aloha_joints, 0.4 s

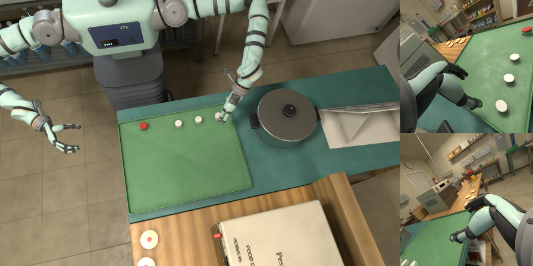R joints 24 86 -31 125 79 -3 81, 460 -196 186, 12 96 -27, 99 -12 -1, 66, tips 13 0 104, 18 78 106, 3 79 105. L joints 50 104 -54 111 134 -47 -5, 439 357 138, -10 -15 -98, -85 53 0, 63, tips 13 -2 104, 18 -77 105, 4 -77 105. Torso joints 252. Base. Camera 896 135 1085, -38 11 -92, 20 98 3
[0.876, 1.807, -0.935, 1.939, 2.331, -0.829, -0.095, 0.78, 0.013, -0.002, 0.104, 0.018, -0.077, 0.105, 0.004, -0.077, 0.105, 0.412, 1.498, -0.547, 2.187, 1.379, -0.047, 1.416, 0.82, 0.013, 0.000, 0.104, 0.018, 0.078, 0.106, 0.003, 0.079, 0.105, 0.252, 0.000, 0.000, 0.000]

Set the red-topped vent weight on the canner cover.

[0.998, 1.650, -1.031, 2.139, 1.992, -0.761, 0.309, 0.78, 0.013, -0.001, 0.104, 0.018, -0.077, 0.105, 0.004, -0.077, 0.105, 0.412, 1.498, -0.546, 2.187, 1.379, -0.047, 1.416, 0.82, 0.013, -0.001, 0.104, 0.017, 0.079, 0.105, 0.003, 0.079, 0.105, 0.252, 0.000, 0.000, 0.000]
